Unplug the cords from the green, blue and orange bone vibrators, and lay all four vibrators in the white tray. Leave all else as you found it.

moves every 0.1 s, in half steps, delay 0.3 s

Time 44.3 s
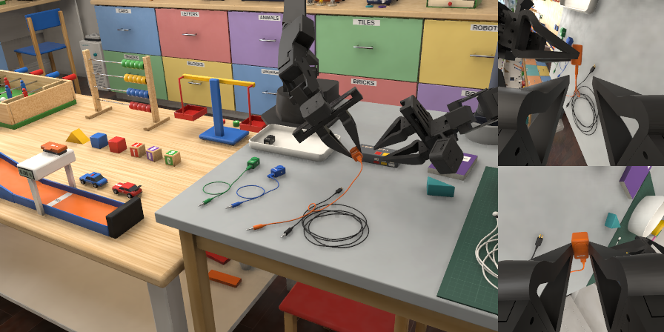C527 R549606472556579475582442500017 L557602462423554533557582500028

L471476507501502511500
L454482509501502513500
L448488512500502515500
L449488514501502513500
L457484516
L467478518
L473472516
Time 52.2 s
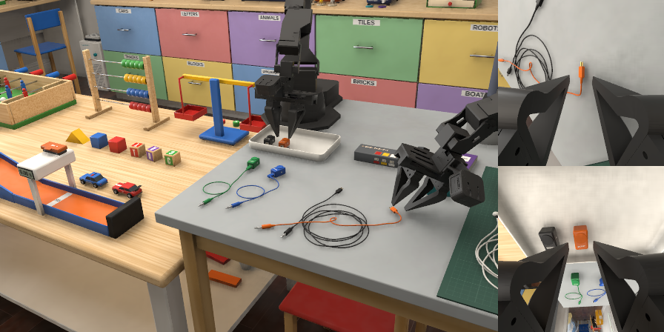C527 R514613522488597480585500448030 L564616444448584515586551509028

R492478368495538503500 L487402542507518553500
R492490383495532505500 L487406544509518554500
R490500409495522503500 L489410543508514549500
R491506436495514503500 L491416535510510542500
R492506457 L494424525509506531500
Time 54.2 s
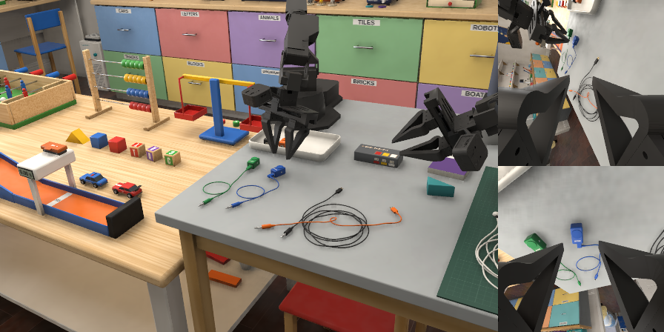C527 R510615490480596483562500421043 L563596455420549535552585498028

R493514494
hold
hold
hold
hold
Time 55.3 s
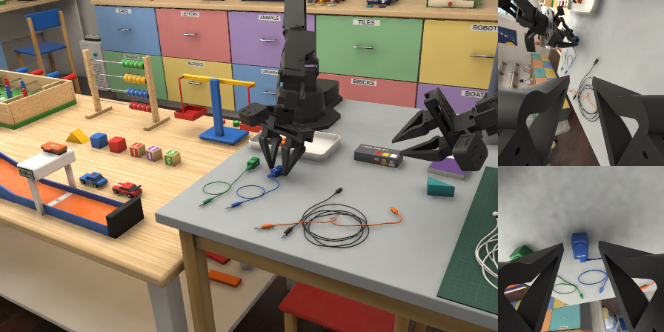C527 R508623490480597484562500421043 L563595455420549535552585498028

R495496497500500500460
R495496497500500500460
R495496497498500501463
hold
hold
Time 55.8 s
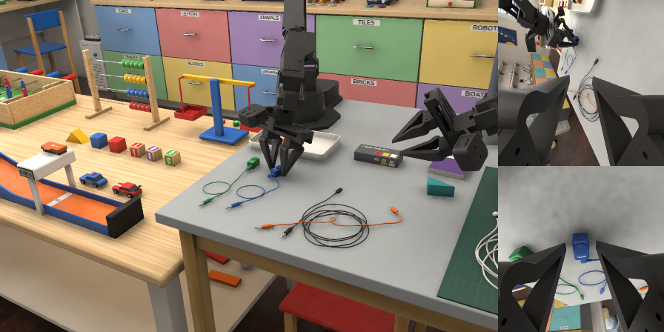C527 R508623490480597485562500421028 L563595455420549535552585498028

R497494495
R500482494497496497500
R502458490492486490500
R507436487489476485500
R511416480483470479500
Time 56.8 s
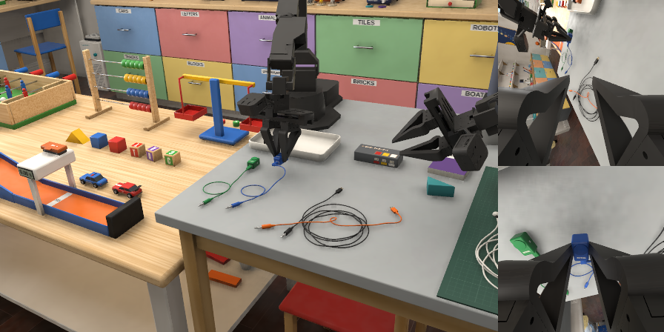C527 R512614489497597477578488438017 L563595455420549535552585498028

R577464449480464474500
R583470449482462475500
R583476449482462473500
R583476449484462473500
R585476449484462473500
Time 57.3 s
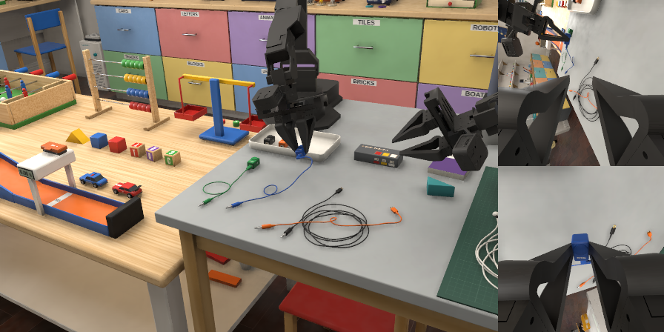C527 R525609482521593470587468462017 L563595455420549535552585498028

R585476449484464473500 L489458510
R582476450483464475500 L474472520
R571476456485470478500 L460486529500502506500
R555478462488476483500 L450502537
R540478471489482487500 L454506536
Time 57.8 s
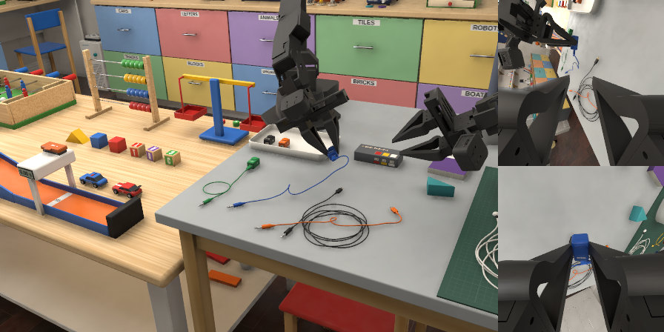C527 R541607475545585472586451488017 L563595455420549535551586499028

R529482476492488490500 L462498528501502504500
R519482482493492494500 L471488517
R512484484 L479480511
L484474506
L488470507
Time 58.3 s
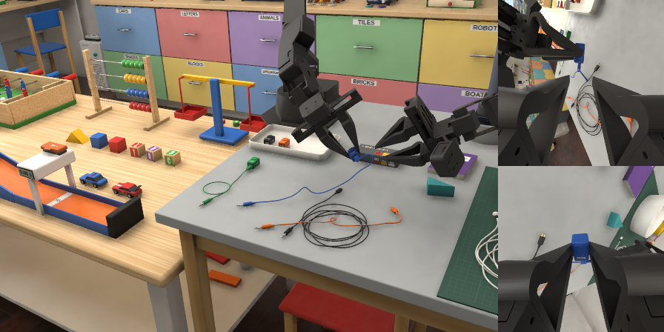C527 R549606471555579475582443500017 L556601460421550536553585499028

hold
L490468508
hold
hold
hold
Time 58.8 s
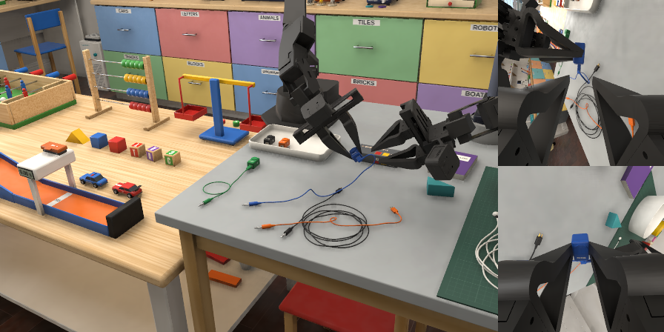C527 R549606471556579475582443500017 L555602460421550536553585499028

hold
L474476512
L458484518500502506500
L451490523
L452488525
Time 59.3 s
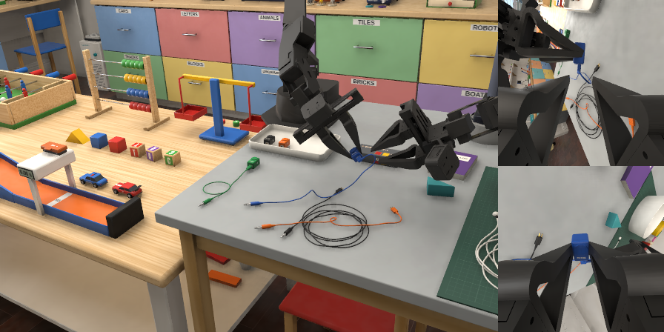C527 R549606471556579475582443500017 L554602460421549536553585499028

R505484489494498499500 L462482521
L471478517
L479474511
L484470508
hold
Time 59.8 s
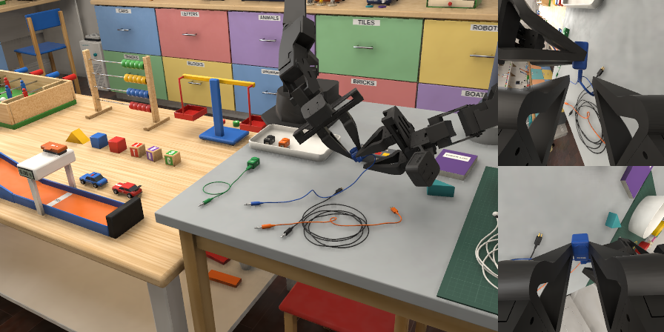C527 R549606471556579475582443501017 L547606463421550536553585499028

L490466508
hold
hold
L492464508500500506472
hold
hold
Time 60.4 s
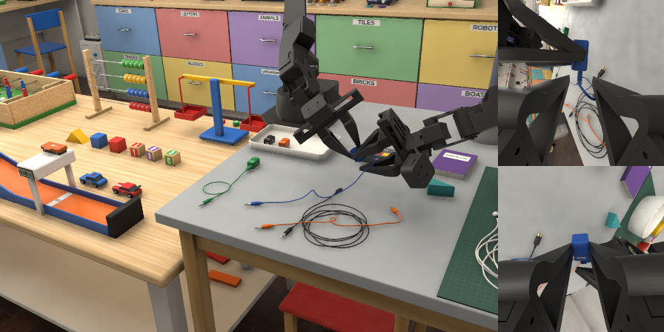C527 R549606471556579475582442501017 L546607463421550536553585499028

hold
R503484488
hold
R503484495 L491466504
R502484509 L491468494
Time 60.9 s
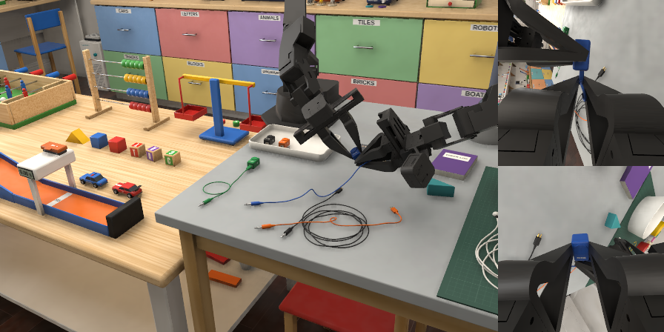C527 R549606471556579475582442501017 L546607463421550536553585499004

R501484523 L492468482
R501482537 L494466468
R499482545 L493464445
R496484549 L493466422
R494484550 L492466401
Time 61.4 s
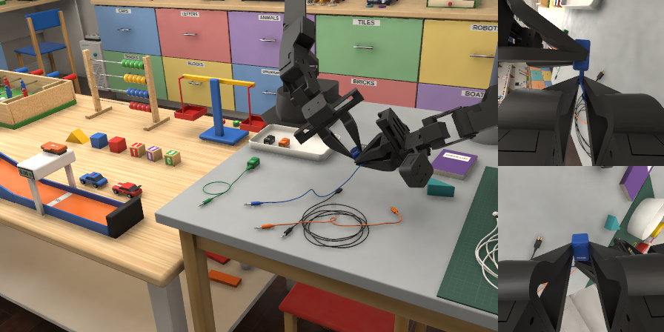C527 R550607474556579475581442501017 L547607466422550538553585498004

R493482546 L493466414
R496482542 L495464445
R494484540 L494464468
R496486534 L494462474
R496486526 L492462473
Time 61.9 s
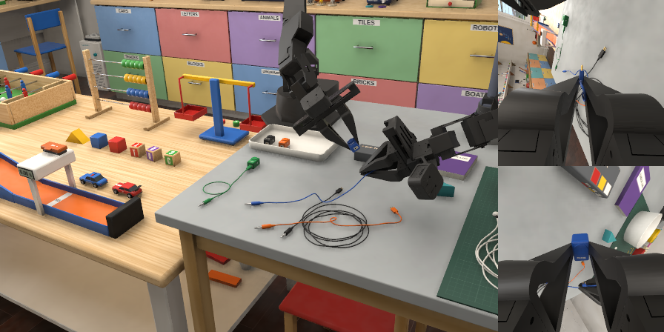C527 R550606484556579476582442502017 L547607452421550536553585499004

R496486516 L492462475
L490464481
hold
hold
hold
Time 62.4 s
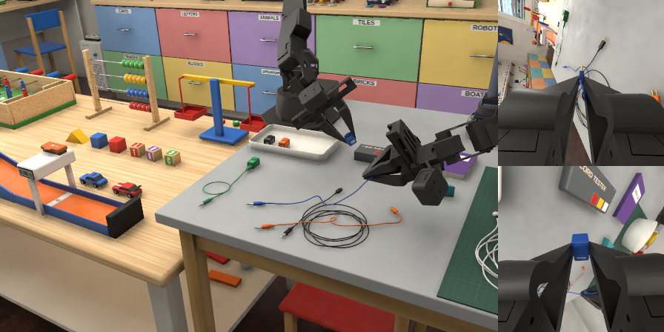C527 R549606490556579476582442502017 L547606449422550536553585499004

hold
R482488514497510512500 L500466498497496497500
R465492533501520521500 L510470500495492488500
R451494550502528532500 L517468506493490480500
R445496556503530536500 L522458518491490477500
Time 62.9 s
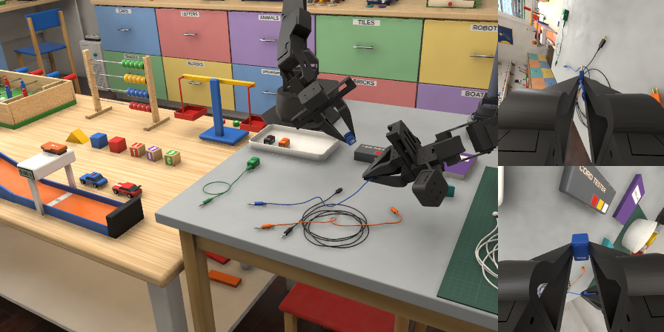C527 R549606490556579476582442502017 L547607449422550537554584499004

R444498560505530538500 L525446525489492477500
R446500561505530538500 L523440524489492479500
R446500561504528540500 L521442522489492479500
R443500562506528541500 L518440517488490481500
R443500562506528541500 L517444515488488481500
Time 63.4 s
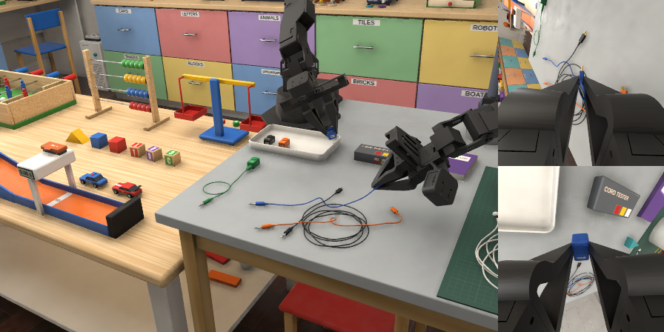C527 R538607502530591471590463478017 L553613450434569528573568503004

R443504562507526539500 L517450515488490481500
R448512559507524537500 L511460513491492487500
R454520552506522534500 L505472512494496492500
R468524537504514526500 L500484508
R483524520 L495486505
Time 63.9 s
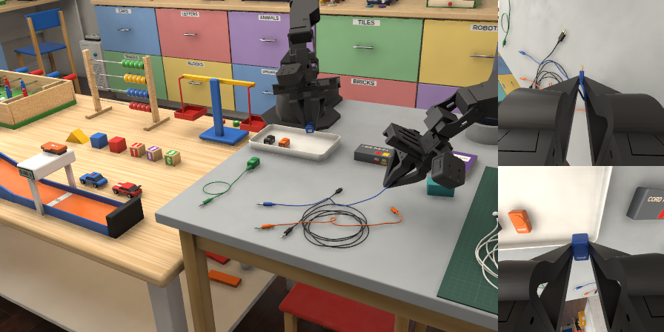C527 R527609514500597475589489456017 L559613453448583519585552505004

R492518508 L493484504
R496514499497500503500 L493486504
hold
hold
hold
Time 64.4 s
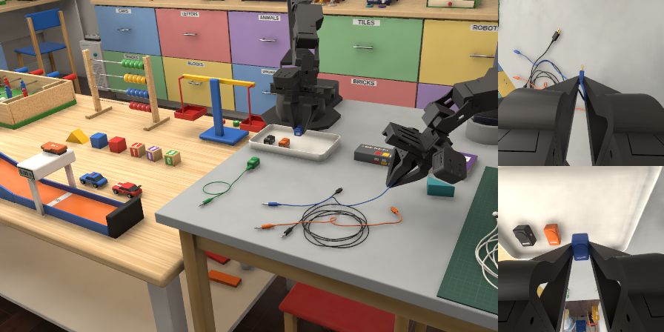C527 R523613519487597477587500450017 L560614453450585517586550505004

R502500499
R502502499 L497486505
R500518498500500500500 L497502505
R499532498500502500500 L499518506
R497540497 L499524506500502502500
R495536497500502500500 L499522506
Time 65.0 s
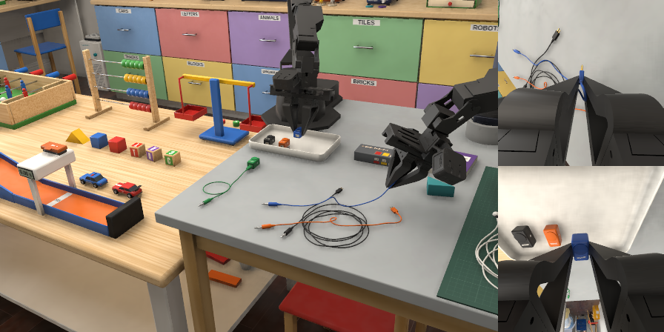C527 R523614519487596477587500450017 L560615453450585517586550506004

R495526497500502500500 L499510506
R494518499 L496500507
hold
R496504499 L494488507
hold
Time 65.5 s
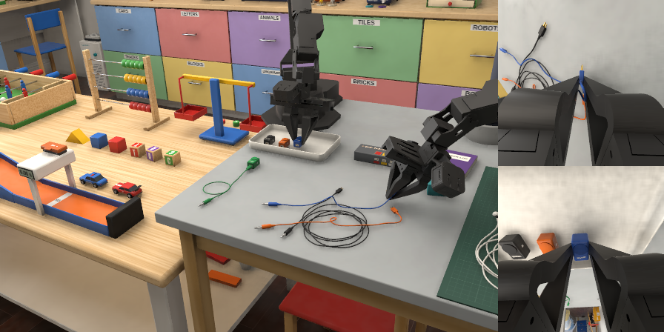C527 R523621519487597478586500450017 L561622453450585517587549505004

hold
R497500497500502500513 L496482507501502504524
hold
hold
R499498498498502500500 L499484506
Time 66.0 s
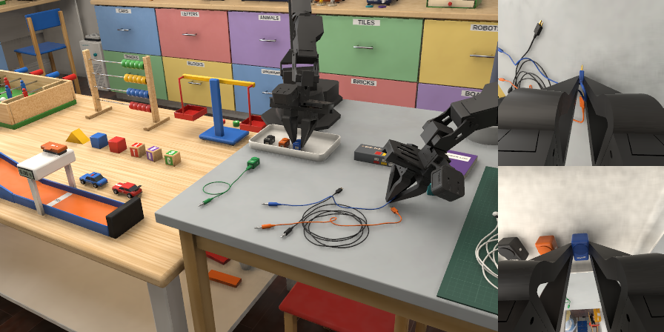C527 R522622519487597478586500450017 L560623453450585517587550505005

hold
hold
R497492495 L503484505
R497472495 L508464500
R494446492 L516436496500500502500
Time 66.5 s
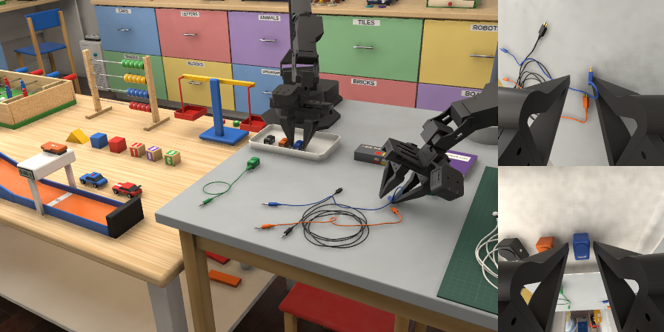C527 R522622519487597478586501450030 L560622453449584517586551506027

R483414479496500501500 L526398488498500508500
R467398465494500500500 L525360482500500518500
R435410453 L512340484502504533500
R407434442 L502348490505510547500
R388458435 L496372499506512551500
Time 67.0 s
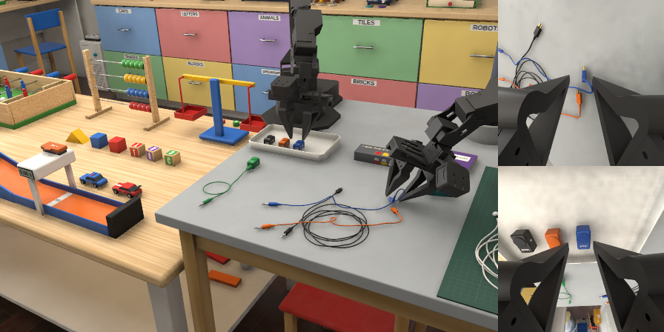C527 R521613519487597480587501450030 L564617453450585518587550505028

R383474432494504500500 L492388506507512553500
R401488436 L489396510507512553500
R421498445 L487402509508512551500
R449504458 L488410505508508543500
R468506469 L492418500508504535500
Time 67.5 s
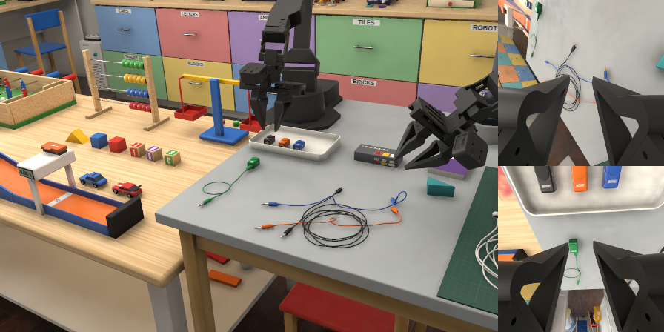C527 R502606509487597479587501450030 L564601454432568526570571498028

R481504479 L493428496508500527500
R486500482 L495434497505498522500
R487496486 L497440495504498516500
hold
R490490489
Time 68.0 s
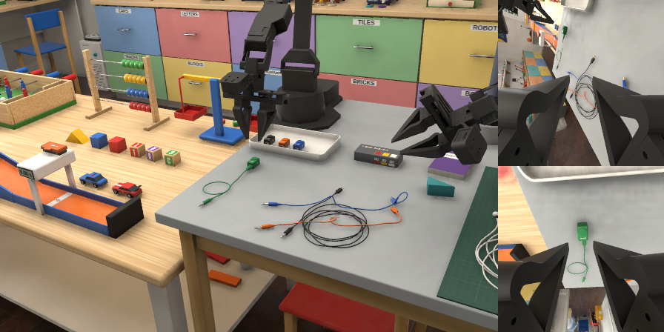C527 R496609505487597479586500450030 L563595456422554533556583497028

hold
hold
hold
R497512489496500501513
R501534486
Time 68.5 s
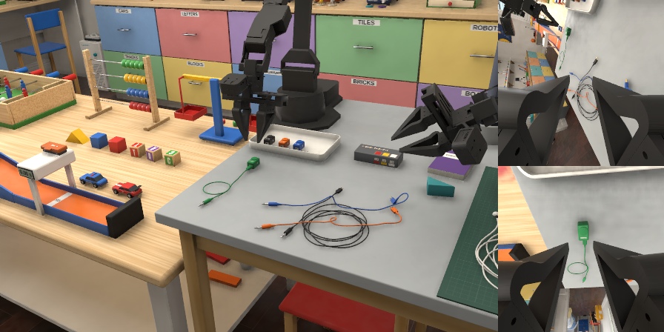C527 R496610505487597478586500450030 L563595456421552533555584498028

R503554486498498501500
R505558489
R503550488
R501536488
R500524490
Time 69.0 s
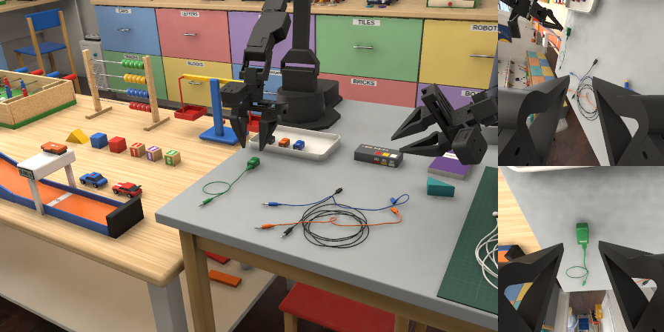C527 R496615503487597477586500450043 L563595456421552533555584498028

R500514492
hold
R501502496
hold
hold
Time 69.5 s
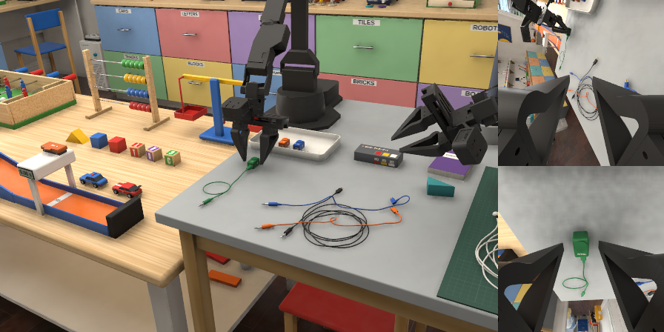C527 R496622502487597477587500450043 L563595456421552533555584498028

hold
R502498499498500500460
R500498498498500500460
R500498498498500500463
hold
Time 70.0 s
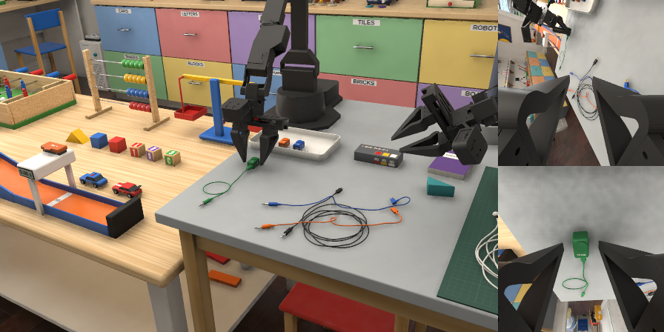C527 R496622502487597477587500450037 L563595456421552533555584498028

hold
hold
R499494498
R501476494497494495500
R504450491495488488500
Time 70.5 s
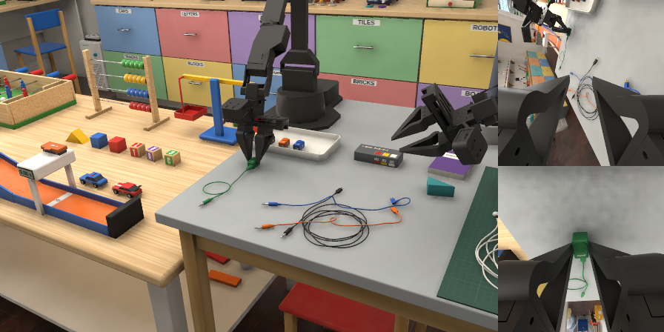C527 R496622502487597477587500450017 L563595456421552533555584498028

R515422481491480479500
R523402465484478473500
R552412447481476468500
R583432432481476468500
R604452421483474469500
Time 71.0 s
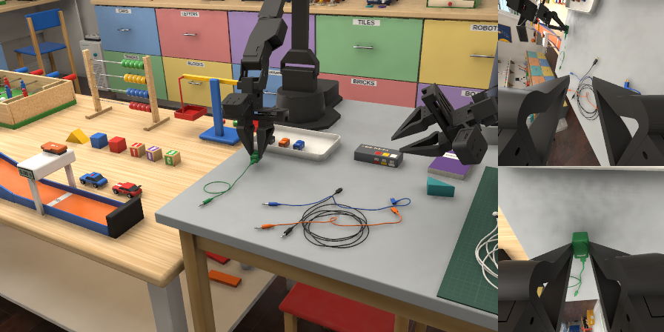C527 R499616501499597476591491460017 L563595456421552533555584498028

R620466415485472469500
R624474415487472468500
R622476415487472468500
R624476415487472468500
R624478415487472468500 L495450495
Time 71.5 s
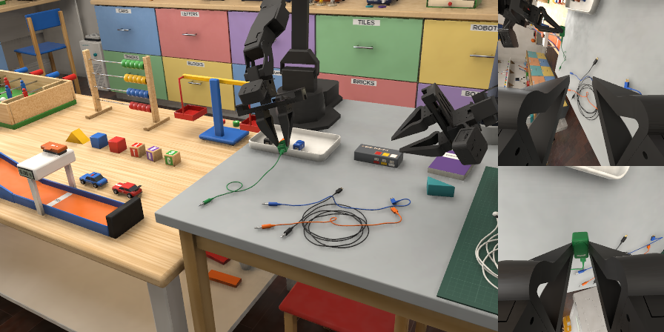C527 R518608489525592471592468477017 L563595456421552533555584498028

R616478424489476470500 L485462502
R601480434490480475500 L470476513498500510500
R577480447490484481500 L457490522498502508500
R556480458491488487500 L453506532
R537480468492492492500 L459504533
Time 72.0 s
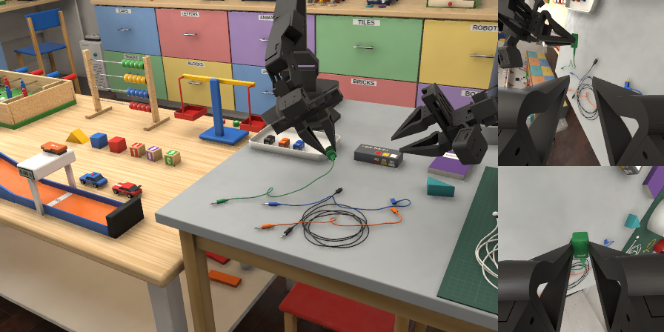C527 R539607477547584473586450493017 L563594456421552533555584498028

R525480475493496494500 L467494527
R517482482 L473484518
L479478511
R507484487494498499500
R505484487
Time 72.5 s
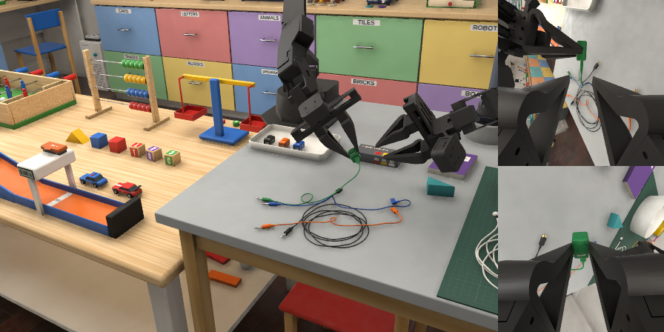C527 R548606472555580475582443500017 L556600460422552533555584497028

hold
hold
L474478512500502506500
L460490519
L453498523
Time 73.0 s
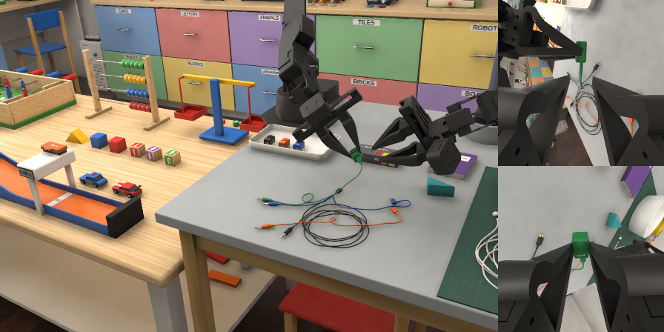C527 R548606472555579475582443500017 L555601460422552533555584497028

L454496526
L461488523500502506500
L468480519
L476474515
L481470512
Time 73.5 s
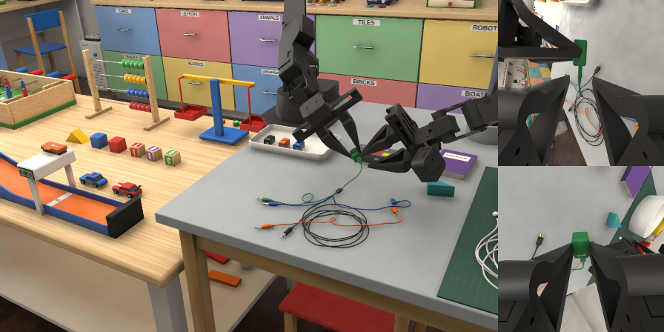C527 R548606472555579475582443500017 L549606463422553534555583497028

hold
hold
hold
hold
L492466508500502506472
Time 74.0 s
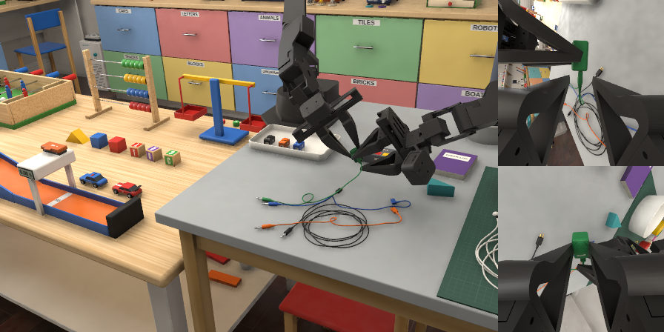C527 R548606472555579475582443500017 L547607464422553534555583497028

hold
hold
hold
hold
hold
R503484497 L492468500
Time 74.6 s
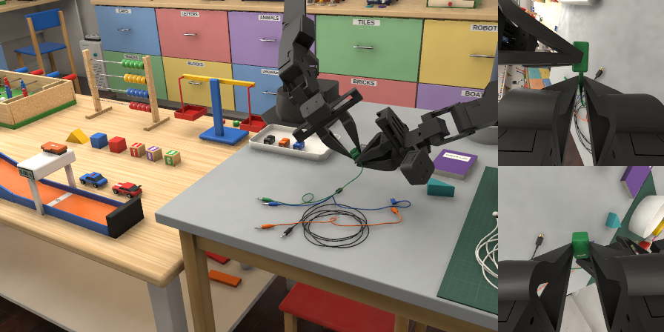C527 R549606472555579475582443500017 L547607464422553534555583497004

R502484509 L492468490
R502484525 L493468478
R501482537 L492468465
R499482545 L489466444
R497484547 L489468419
R496486550 L489472394
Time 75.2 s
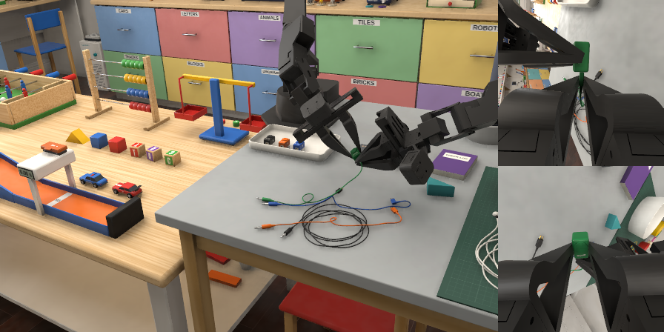C527 R549606474556579475582442500017 L547607466423553536556583496004

R493490552 L489474371
R495486544 L490470392
R498484543 L493468445
R498484534 L493466480
R497484528 L490464489
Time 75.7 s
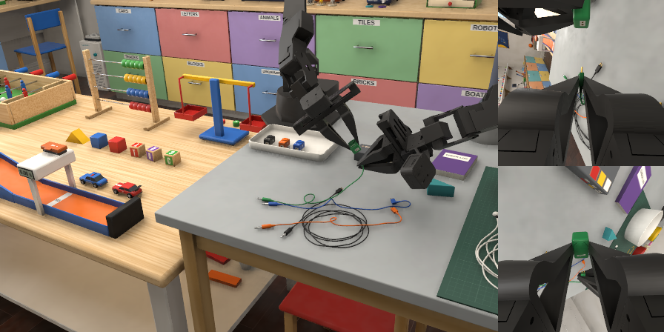C527 R549606483556579475582442501017 L547607455423553535556583497004

R496486517 L491462485
hold
L492464484
hold
hold
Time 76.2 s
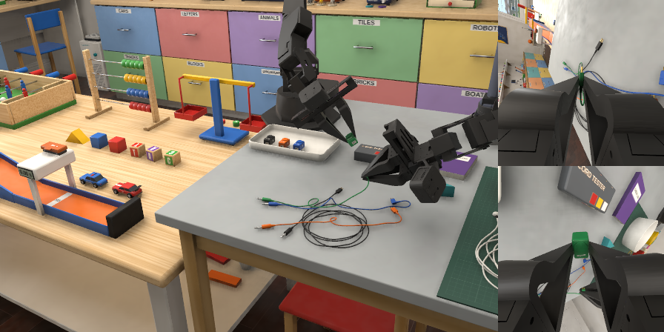C527 R549606490556579475582443501017 L547608451423553535556583497004

R487490509498510510500 L499466504499496498500
R475492525501520521500 L509468515497494489500
R466496537502526532500 L517468529493492480500
R466496545503528536500 L522458545491494477500
R466498547505528538500 L526446552489496479500
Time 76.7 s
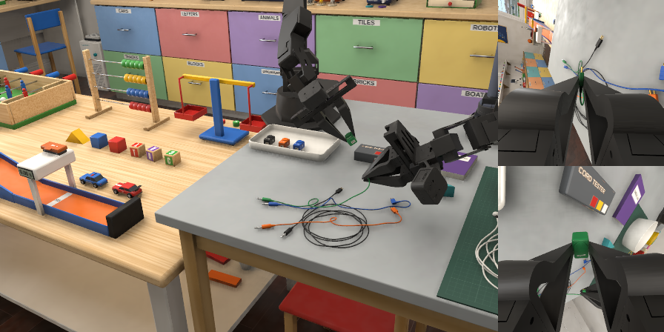C527 R548606491553581474583444498017 L548609449424555534558581498004

R466498547505528538500 L527438550489496479500
R464498547505526538500 L525436541488494481500
R463498549505526538500 L524438537490492481500
R462498546504526540500 L520444534490492483500
R462502546504524540500 L517450533491494485500
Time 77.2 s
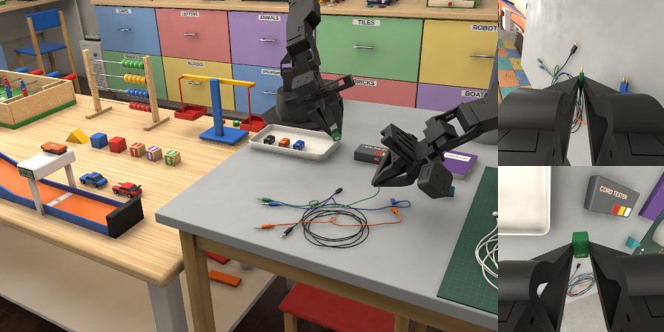C527 R541607501527592472591466475017 L555614456438574528577564500004

R464510545505522538500 L508458527494496492500
R467518541506520534500 L501468519497498497500
R474522531504514526500 L496476509
R485522517 L493482504
R492520506500502508500 L491482504
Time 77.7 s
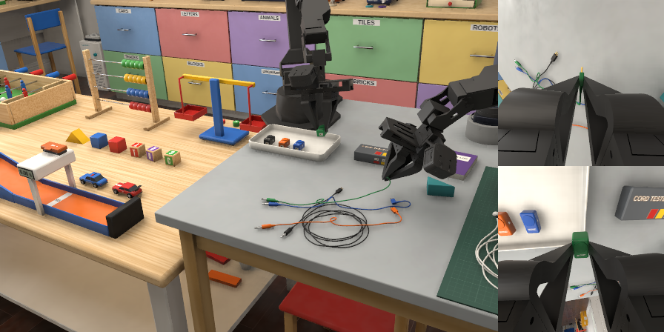C527 R534609510497597475589491455017 L561615462451585521587550501004

R498516501 L491480504
hold
L493480504
R502500499
hold
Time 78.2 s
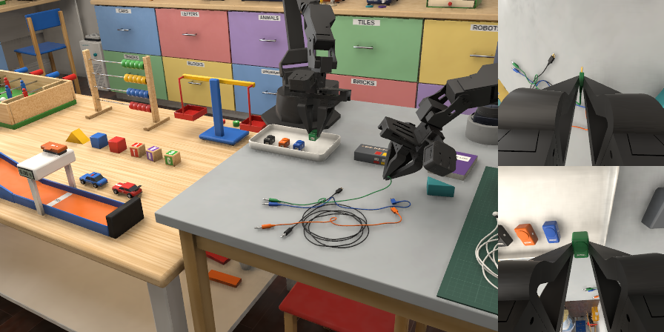C527 R531613514487597478587500450017 L561615462451585520587549501004

R502502499 L495482505
R500516498498500500500 L495496505
R498532500498502500500 L497510503501502504500
R496538499 L497516505
R496534499 L497514505
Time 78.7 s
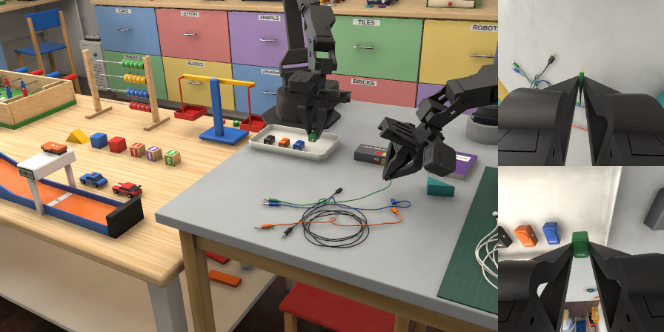C527 R531614514487597478587500450017 L561616462451585520587550501004

R497526497 L497506503
R497516497498502500500 L497498503
R497510497
hold
hold
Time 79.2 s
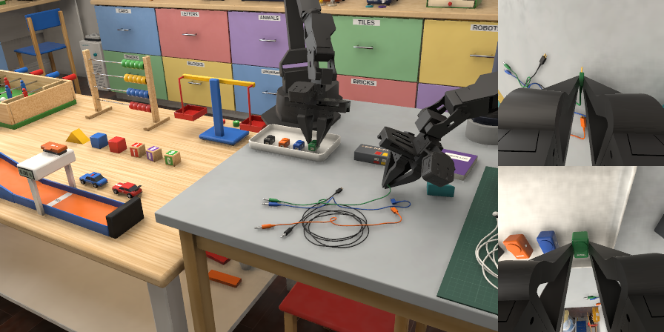C527 R531620514487597477587500450017 L561621463451585520587550501004

hold
R496498499500502500513 L495484505500500502524
hold
hold
L493478504
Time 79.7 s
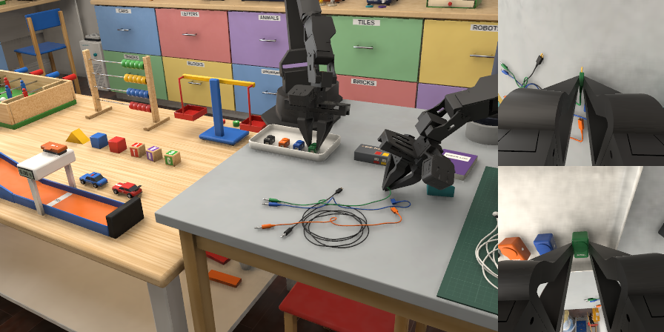C527 R531621514487596477586500450017 L561622463451585520587550501005

hold
hold
R499494496 L497478505
R499472496498500500500 L502458500501502504500
R500444492496500499500 L512430495500500506500
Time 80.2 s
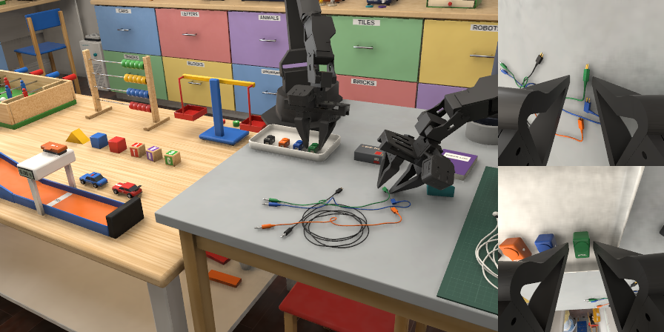C527 R531621514487597478586500449030 L561622463451585520587549501027

R501408480 L526390488
R502382467492500498500 L532348481500500510500
R503372453 L538318481
R503376445 L545320486
R501396447 L543346494499498512500
